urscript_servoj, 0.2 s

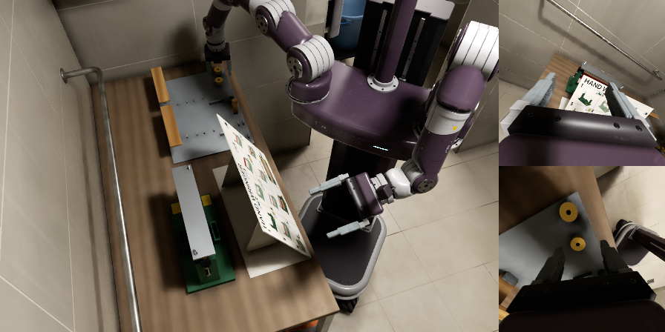R joints 114 69 2 76 -1 33 -144, -138 -631 68, 0 1 -100, -52 86 1, 68. L joints -3 -2 51 115 -51 -60 -145, 445 15 344, 63 -71 -32, -63 -70 34, 94. Torso joints 805. Base. Camera 942 119 1170, -52 -31 -80, -47 88 -3
servoj([1.9882, 1.2077, 0.0431, 1.3220, -0.0146, 0.5771, -2.5188]) # right
rq_move(71) # right
servoj([-0.0546, -0.0432, 0.8936, 2.0000, -0.8937, -1.0496, -2.5384]) # left
rq_move(0) # left
set_torso([0.805])
set_base([0.000, 0.000, 0.0000])

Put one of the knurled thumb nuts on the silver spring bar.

servoj([1.9855, 1.2352, 0.0402, 1.2951, -0.0147, 0.5806, -2.5159]) # right
rq_move(134) # right
servoj([-0.0556, -0.0433, 0.8935, 2.0000, -0.8929, -1.0491, -2.5385]) # left
set_base([0.000, 0.000, -0.0001])
